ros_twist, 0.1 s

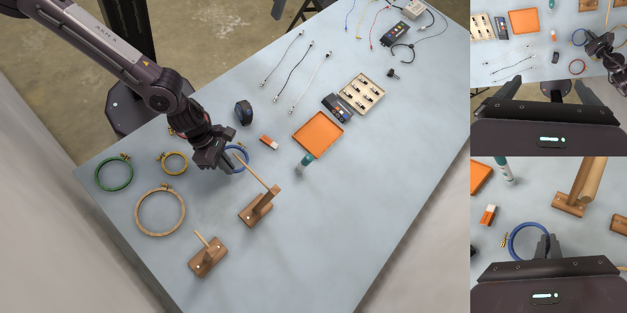R 719 -27 57, 54 34 -77, 62 -78 9, 6. L 591 171 406, 0 0 -100, 0 -100 0, 110. Camera 905 -240 725, -28 33 -90, 53 83 14

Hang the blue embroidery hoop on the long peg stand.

right_twist: {linear: {x: -0.057, y: -0.005, z: 0.134}, angular: {x: -0.66, y: -0.62, z: 0.92}}
right_gripper: {position: 0.000}
left_twist: {linear: {x: -0.005, y: -0.001, z: 0.001}, angular: {x: 0.00, y: 0.00, z: 0.00}}
left_gripper: {position: 0.110}
